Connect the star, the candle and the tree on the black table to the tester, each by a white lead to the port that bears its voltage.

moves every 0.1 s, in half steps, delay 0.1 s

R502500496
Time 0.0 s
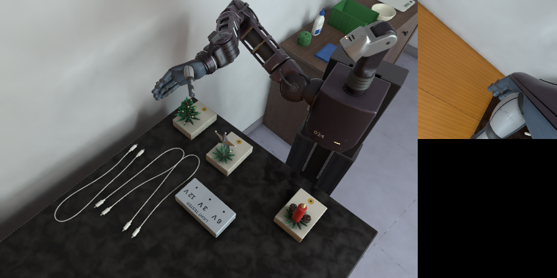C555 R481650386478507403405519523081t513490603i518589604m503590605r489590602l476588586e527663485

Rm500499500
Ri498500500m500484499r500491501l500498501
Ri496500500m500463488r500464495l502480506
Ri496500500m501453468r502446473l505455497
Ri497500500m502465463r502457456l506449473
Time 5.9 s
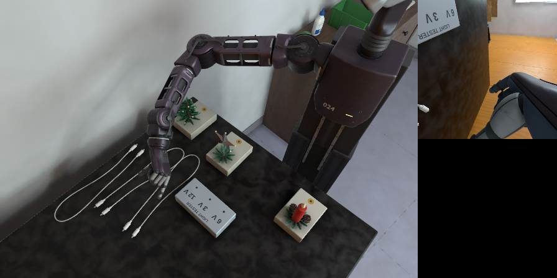C555 R457720355444565449568500426061t513489603i513589604m505536563r491534556l482533550e494673451

B498453542
B498449545
B498447548
B498448547
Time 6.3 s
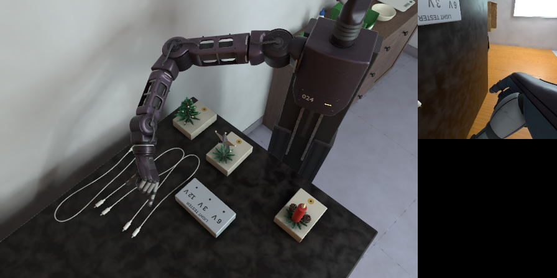C555 R450720346451565442577500436061t513489603i513589604m505536563r491534556l482533550e475673447

B499452543
B499458537
B499466531
R508498499500500500500 B498475523
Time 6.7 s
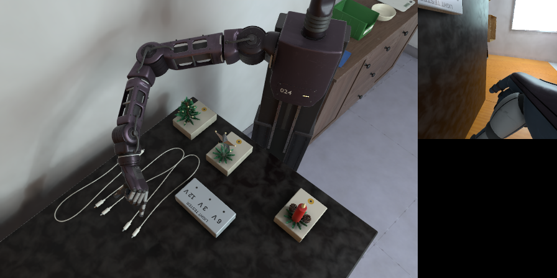C555 R445720338458565437583500444061t513489603i513589604m505536563r491534556l482533550e458673441

R508496499 B499486513
hold
hold
hold
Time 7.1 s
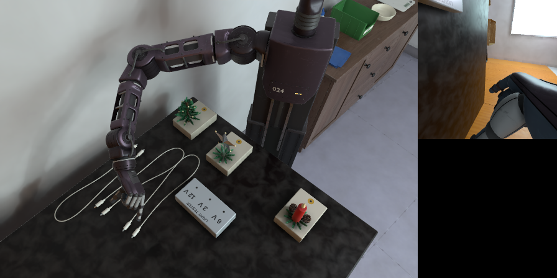C555 R445720337459565436584500446061t513489603i513589604m505536563r491534556l482533550e455673439

hold
hold
R500492504500492502500t500504501i500496501
R506490503499486506500t500512501i500489501
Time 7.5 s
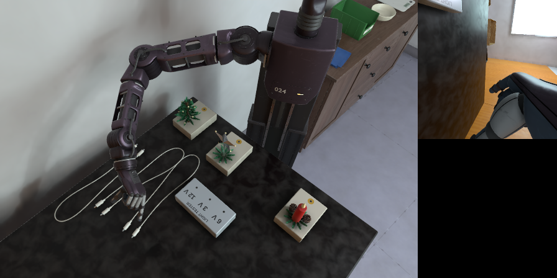C555 R445719338460565435586501448057t513492604i513586605m505536563r491534556l482533550e455673439

R512516505499480508500t500512501i500485501
R516552505499480508500t500513500i500487500
R512582505497488506500t500511500i500488500
R506596503498498502500t500512500i500488500
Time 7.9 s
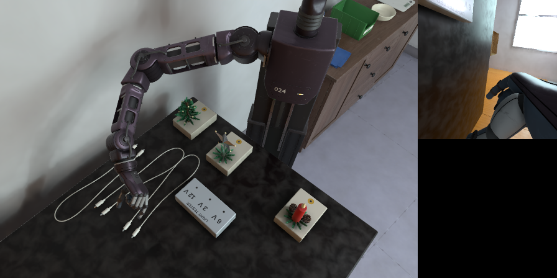C555 R447728338464562430590504458035t513506605i513570605m505536563r491534556l482533550e456678438

R502598500498508500500t500513500i500488500
R498590500498514498500t500510500i500495500
R494580501498516496500t499500500i500499500
R492568501498516496500t501511498i502485497m500500499r500500499l501500499
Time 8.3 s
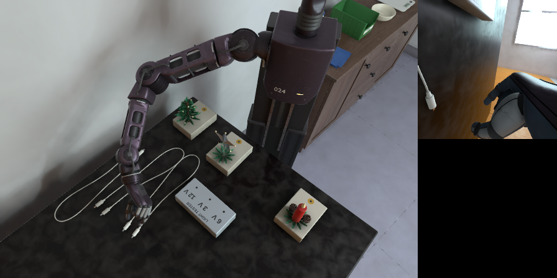C555 R445748338460562433586501450020t513517605i513561605m505536562r491534556l482533550e460689435

R494556499498512498500t500502500i500498500m500501500r501500500l501500500
R498544500498508498500t501518496i501485496m500500499r500500499l501500499
R500524500t499498500i498506501m500500501r500500501l500501500
R502508500500502500500i499506501
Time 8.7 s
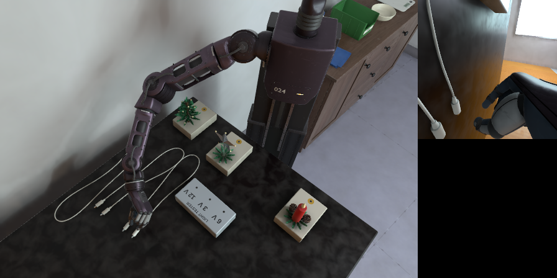C555 R444756338458562434584500445006t513526603i513553604m505537562r492534555l482533550e464696433

hold
Rt500496501
Rl500499500
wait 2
R504496500
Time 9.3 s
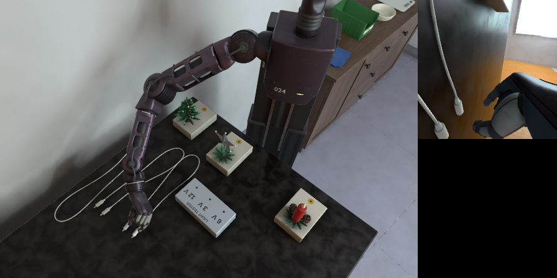C555 R444756338457562435584500445015t512520604i513559605m505537563r492534556l482533550e464696433

R506494501
hold
hold
hold
R498526502
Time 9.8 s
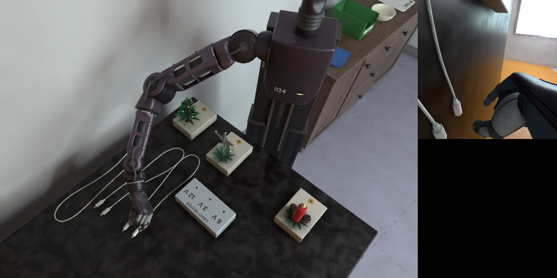C555 R445756338457562435584500445015t512520604i513559605m505537563r492534556l482532550e463696433

R496550502
R498560502
R500548502
R502526502
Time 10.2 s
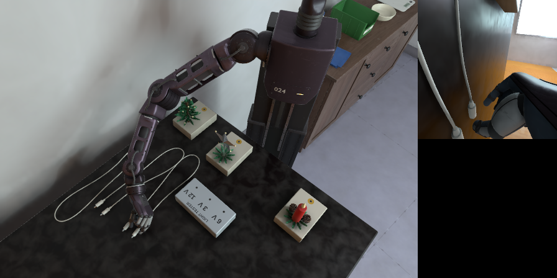C555 R443766338457562434584500445015t512520604i513559605m505537563r492534556l482532550e469703429

R502508502
hold
Rt501500500
hold
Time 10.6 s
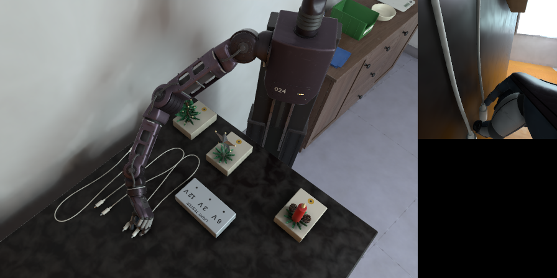C555 R443767339457562434584500445015t512520604i512559605m505537563r492534556l482532550e469704428

Rt501505500i500495500
hold
Rt501505500
Rt501505500i501494500
Rt501505500i501494500
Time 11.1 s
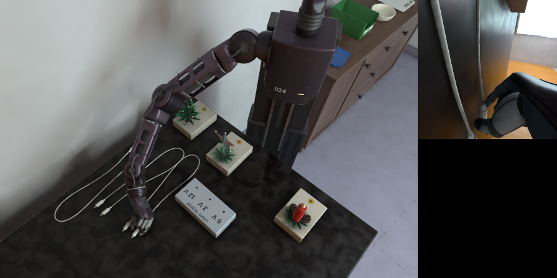C555 R444767339457562434584500445009t512525605i512556606m505537563r492534556l482532550e469704428

Ri501493500
Rt501505500i501492499
Rt500505500i501491499
Rt500505500i501491499
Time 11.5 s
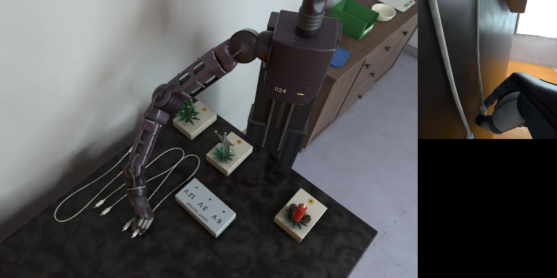C555 R444767338457562434584499445002t512530605i513552607m505537563r492534556l482532550e469704428

Rt501502499i501494498r500500499
Rt501507497i502490496m500500498r500500498l500500499
Rt502511496i503486495m500500497r500500497l501500498
R508490499502500498500
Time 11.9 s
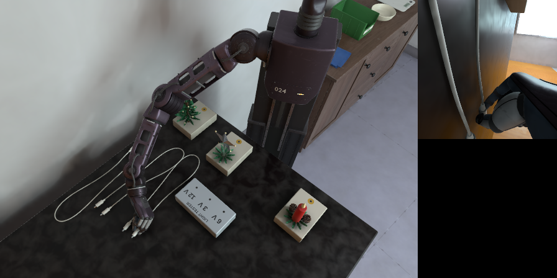C555 R444767338457562434584499445000t513531604i513551606m505537561r492534554l482532549e469704428

R519466494505502494500t501510497i502487496m500500497r500500498l501501498
R539442488507504487500t501508497i501490496m500500497r500500498l501500498
R566432484512506477500t500505498i500493498r500500498l500500498
R585436488515508471500i501494498m500500497r500500498l500500498
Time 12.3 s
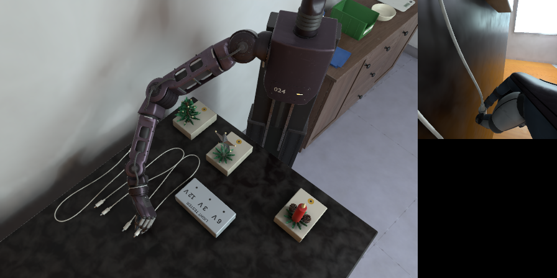C555 R453756336463571440581493442002t512529604i513550606m505537558r492534551l483533546e464695431

R593442493515510467500t501508498i501493498r500501498
R595450499515512465500t501509498l500501499
R596458505517512465500t501510497i501491497m500500498r500501498l500501499
R597464511517512465500t501511497i501490497l500501499
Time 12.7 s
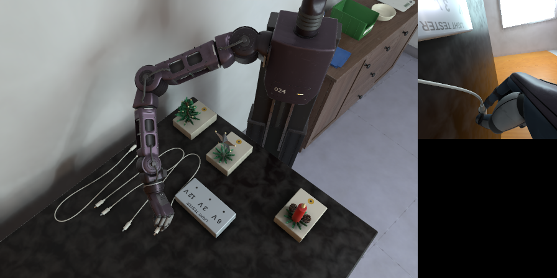C555 R472747336476584450573482435001t512530604i513550606m505537555r492535549l482534545e458680428

R595466519515514465500t502511496i502489496m500501498r500501498l500501499
R596470523515514465500l500501499
R596474529515514467500m500501499l500501499
R596478531515514467500m500500499r499501499
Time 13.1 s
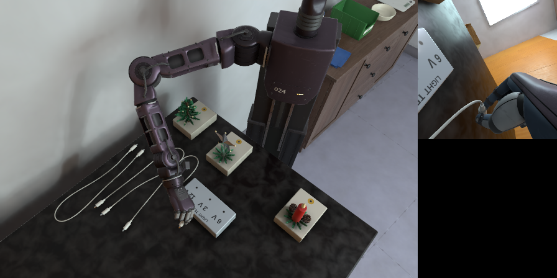C555 R491742341493592461561473425002t513530604i514550606m505538553r492536548l482535543e457667422

R593480533515516467500
R593482535515516467500
R595484537513516469500
R597488539513516469500e502522498
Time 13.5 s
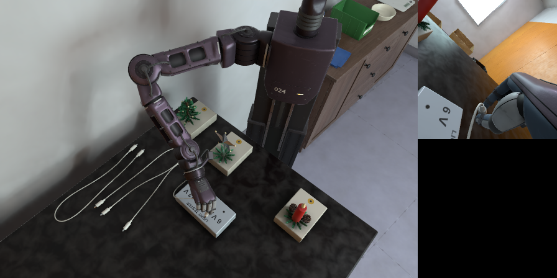C555 R511738348510595469545468416002t513530604i514549606m505538553r491536547l482535543e458663419

R601490540515516467500e504538498
R599492539515518469500e507536489
R601492540515518469500
R603494538515518471500
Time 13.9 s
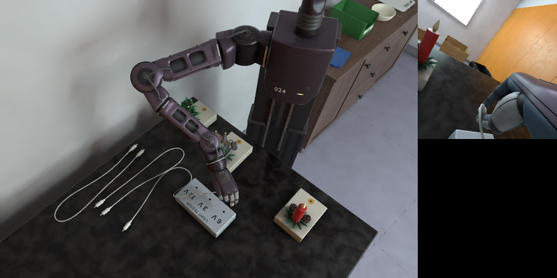C555 R528737355525594476529469409002t512530604i514549606m505538553r491536547l482535543e460670416

R607496536517518471500
R607498532517520471500t501509497i501490497e539554447
R608500528519520474500i501491497e550558440
R608504522519518474500t501505499i500494499m500500501e560562439
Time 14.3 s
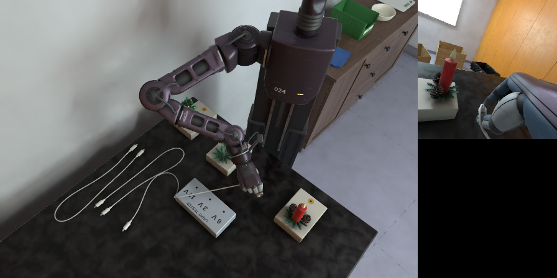C555 R550737362540590483511477403002t512529604i514549606m505538553r491536547l482535543e467681405

R609506516518518476500i500494498m500499502r500499501l501499501e570566442
R608508510518518476500m500499503r500499502e577564445
R608510504518516478500l500499502e585562450
R599512497516514479500t502508498i501493498e582554459
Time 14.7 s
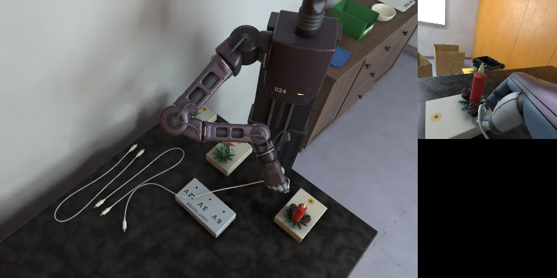C555 R575738364555583489494491401002t512528605i513549606m505537556r491535549l482534545e483694394

R585514492514512483500t501507498i501494498e573544471
R567520488513510487500r500500501
R549526489509506491500m500500501
R531522491507504495500
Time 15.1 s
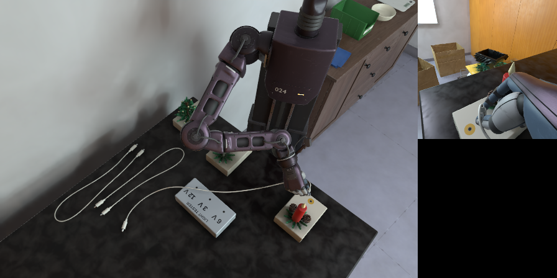C555 R587742362561579492488499401002t512529605i513549606m505537556r491535550l481534545e495702389

R514512497
hold
hold
hold
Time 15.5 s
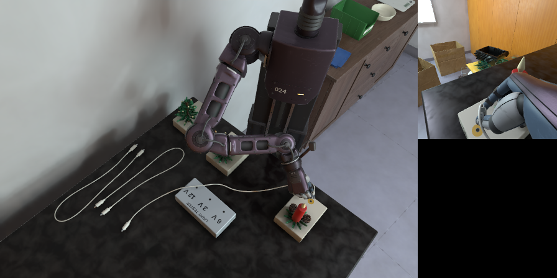C555 R588743362562578492487500401002t512529605i513549606m506537557r491535550l481534545e497703389

hold
R502502500
hold
hold
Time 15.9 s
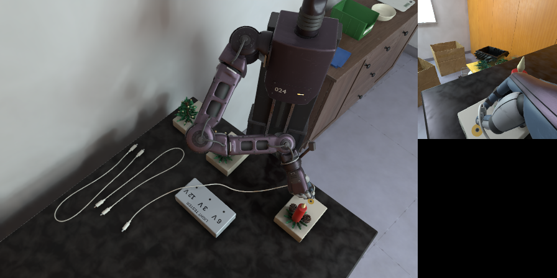C555 R588744362562578492487500401002t512529605i513549606m506537557r491535550l481534545e497703389

hold
hold
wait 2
R508514501506500499500
R514526499512500499500
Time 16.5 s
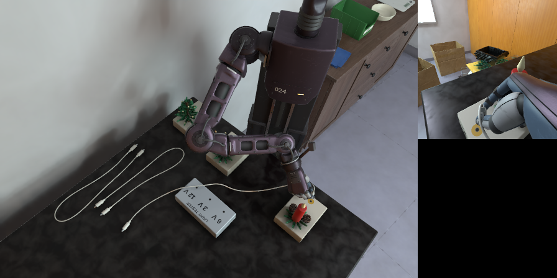C555 R589745362562578494487503401002t512529605i513549606m506537557r491535550l481534545e497704389

R516534500514500499500
R514532499510500501500e514504495
R508524501
R504512500
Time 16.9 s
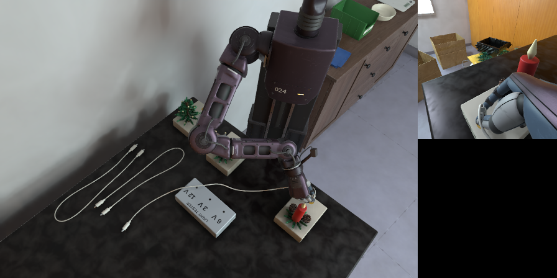C555 R591751362562579499487509401002t512529605i513549606m506537557r491535550l481534545e500705389

R502508500
R502508500
hold
hold
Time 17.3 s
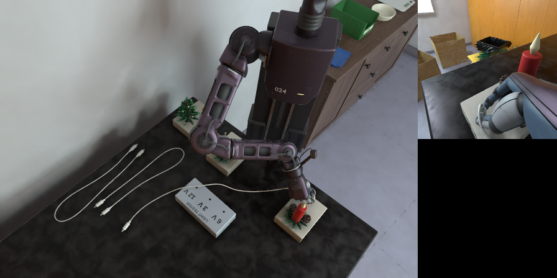C555 R591752362562578499487509401002t512529605i513549605m506537557r491535550l481534545e500706389

Rt501507498i501493498l501500500
Rt501509498i501492498m500500499
Rt501510497i501491497r500500499l501500499
Rt502515495i503485495m500501498
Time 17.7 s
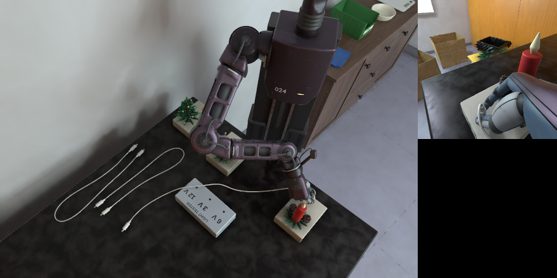C555 R591752362562578499487509401002t512529605i513549606m506537556r491535550l482534545e500706389

R502504500t503521492i504479491r500500498
R502506500t503522491i504479490m500501498r500501498l500501499
R504508502t502520492i502481491l500501499
R504512502t503522491i504479490l500501499
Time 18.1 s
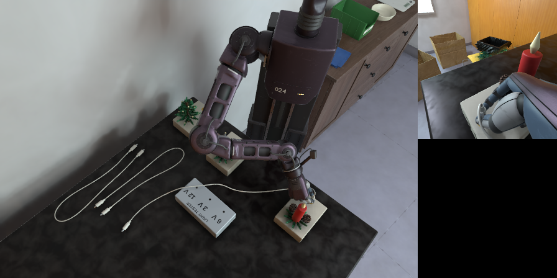C555 R591752362562578499487508401001t512529605i514548605m506538554r491536548l482535544e500706390

R502514502m500500499r500500499
R502516502l500500499
R502518502
R502518502
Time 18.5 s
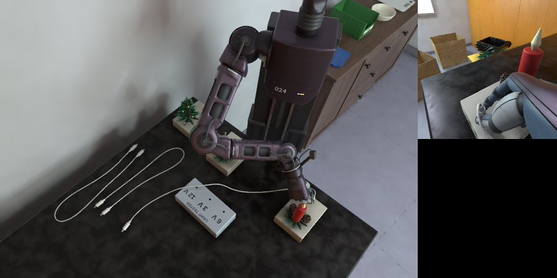C555 R591754362562578498487508401001t513529605i514548605m506538553r491536547l481535543e500707390

R502520502
R504518502
hold
hold
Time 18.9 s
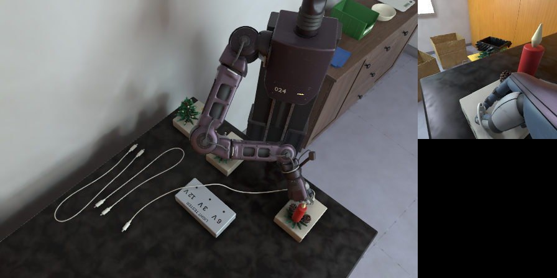C555 R591755362562578498487508401001t513529605i514548605m506538553r492536547l481535543e500707391

hold
R504510504t501521491i503480491
R504504504t501520492i503481492
R502500502t501519493i502482493
R502496502t501518494i502482493
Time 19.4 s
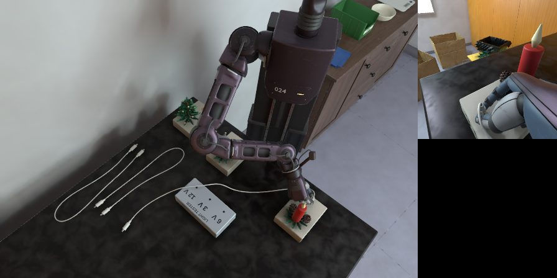C555 R590754362562579499487509401000t513530604i520548606m506538553r492536547l481535543e500707391

R502494502502500500500t501517494i500483493
R502492500
R500494498
hold
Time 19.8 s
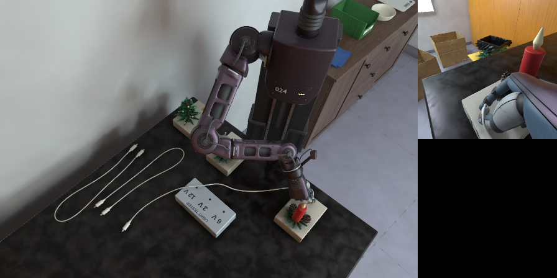C555 R592753362562578500487509401000t508532604i514547605m506538553r492536547l481535543e500707390

hold
R494496499
R494494499
Re497492494
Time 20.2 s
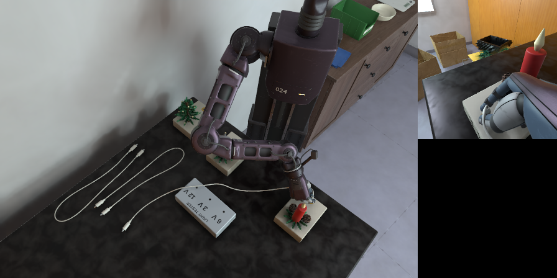C555 R591753362562578500487510401000t508532604i514547605m506538553r492536547l481535543e500707390

hold
R496496500
hold
hold
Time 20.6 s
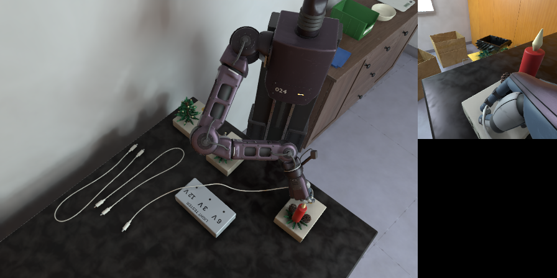C555 R591753362562579500487510401000t508532604i514547605m506538553r492536547l481535543e500706390

Rt506513496i502487495l500500501
Rt505503499i500497498m500500503r500500501
Rt504492500i499508500m500498506r500498506l501499504
Rt503489500i498512500m500499505r500498507l501498506
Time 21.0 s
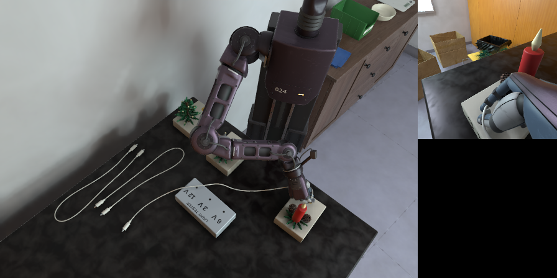C555 R591752362562579499487509401003t512528604i514550605m506537557r492534551l482534545e500706390

Rt501488500i498513500
Rt500491500i499507500m500500502r500500503l500499503
Rt501493500i500502500
Rm500500502r500500501l500500501
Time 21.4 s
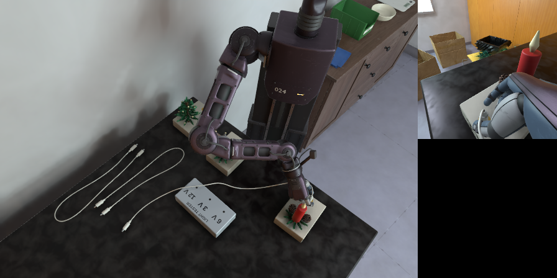C555 R590752362562579499487509401018t513518604i513560605m506536560r492534555l482533549e500706390

Rm500500502
Rt500499500
R498492502m500500502
R494478501t499501500
R488466501t499501501
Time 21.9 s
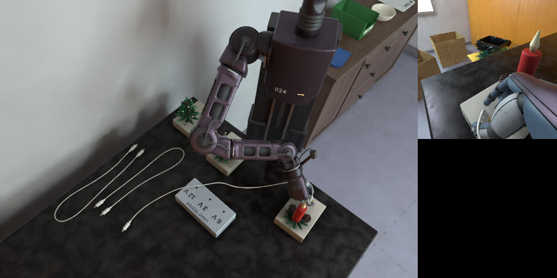C555 R590750362562579499487509401018t513517604i513559605m506536562r492534555l482533550e499705389

R484458500t500501501
R486464501t500501501e483474492
R494478501t500501500
Rt500501500
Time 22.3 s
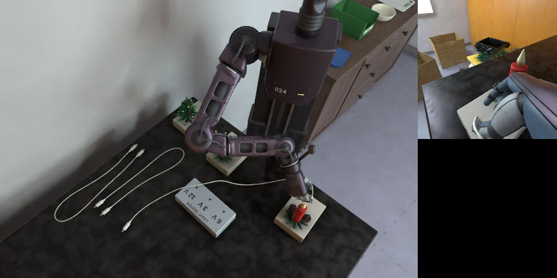C555 R587744362562579499487509401017t512518605i513559605m506536562r492534555l482533550e496701388

hold
hold
R502500500t501501499
hold
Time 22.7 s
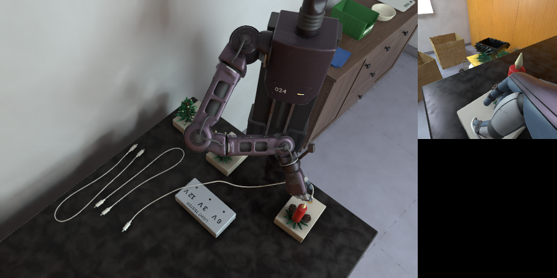C555 R587744362562579499487509401016t512520605i513559605m506536562r492534555l482533550e496701388

hold
hold
hold
hold
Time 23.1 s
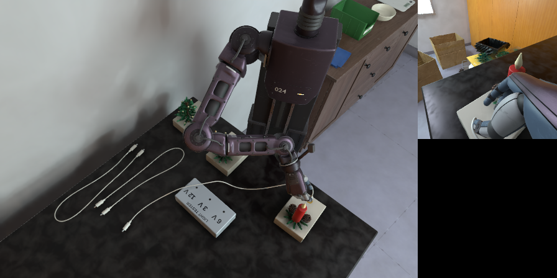C555 R587744362562579499487509401015t513520604i513559605m506536562r492534555l482533550e496701388

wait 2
R480486500491498505500
R456470498485494511500
R426462497476490516500e436454516
R406464495472488519500e421444529
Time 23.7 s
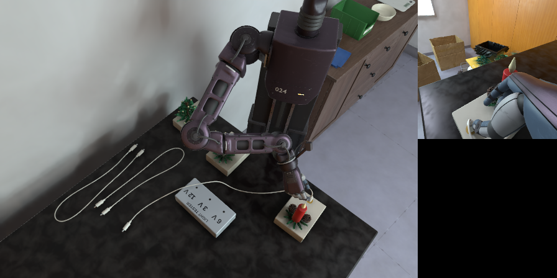C555 R578739361557582494491499400015t513520604i513559605m506536562r492534555l482533550e488696390

R394472492470486521500e411440546
R392476490472484523500e412440560
R391482488472482523500e417440571
R391488486474482524500e424444579
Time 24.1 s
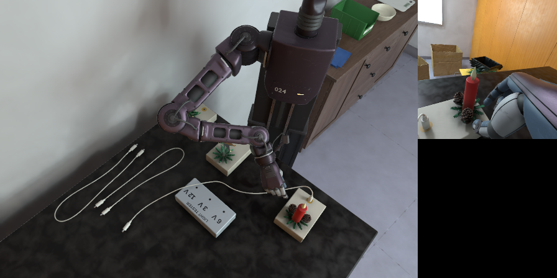C555 R556734359545588482503478402015t513520604i513559605m506536562r492534555l482533550e471684401

R389494484476480524500e434446584
R389498484475480526500e446452585
R387502481477480526500e458458580
R389506482479478528500e464466579
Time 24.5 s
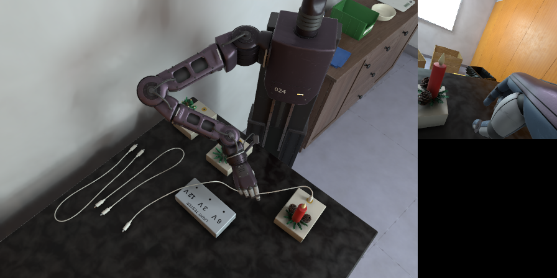C555 R532734355532590472522464409015t513520604i513559605m506536562r492534555l482533550e460674418

R391510482481478528500e476476568
R391512480481478528500e485486557
R391516480483480529500
R391520480485480531500
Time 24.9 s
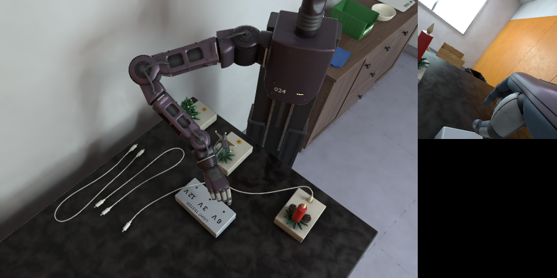C555 R512736352521591465540459418015t513520604i513559605m506536562r492534555l482533550e456671430

R393522482485480533500
R393524482487482535500
R393526486489484535500
R395528484487484535500
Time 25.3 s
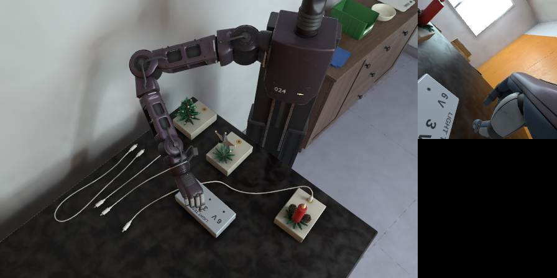C555 R486741348503590457562465430015t513520604i513559605m506536562r492534555l482533550e456676437

R399530485486486537500
R401530485486488537500
R399530486488490539500
R400532491488490539500
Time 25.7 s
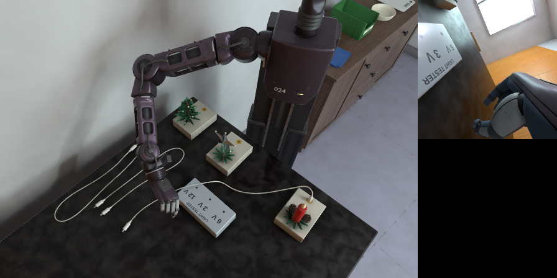C555 R464747345485585449576477439015t513520604i513559605m506536562r492534555l482533550e458683438

R402534493488492539500
R410536496488494537500
R422534497489496533500
R434532498489498529500
